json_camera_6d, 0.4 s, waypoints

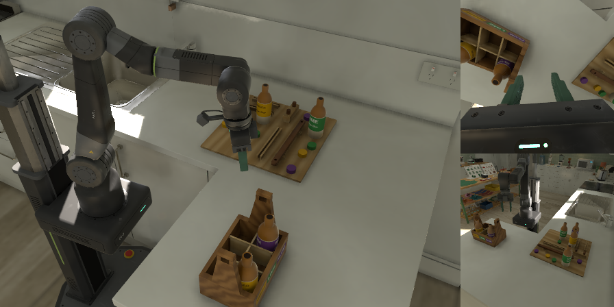R 33 16 1131, 11 75 65, -8 -65 76, 48. Camera 1924, 0 -76 -65
{"arm": {"position": [0.033, 0.016, 1.131], "rotation": [-0.990, 0.138, 0.011, -0.082, -0.646, 0.759], "gripper": 0.048}}

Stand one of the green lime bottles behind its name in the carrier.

{"arm": {"position": [0.038, -0.071, 1.252], "rotation": [-0.981, 0.190, 0.030, -0.103, -0.650, 0.753], "gripper": 0.048}}
